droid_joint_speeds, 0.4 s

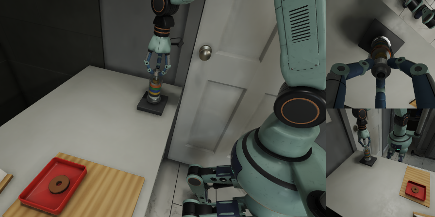R joints 23 15 101 6 54 -122, 426 -178 184, 1 0 -100, -11 99 0, 27, tips 0 -21 146, 19 11 147, -18 10 146. Torso joints 159. Base. Camera 282 487 521, 11 -78 -62, -96 -23 13

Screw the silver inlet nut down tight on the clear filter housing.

[0.00, 0.00, 0.00, 0.00, 0.00, 2.08, 0.92, 0.000, 0.000, 0.000, 0.000, 0.000, 0.000, 0.000, 0.000, 0.000, 0.000, 0.000, 0.000, 0.000]
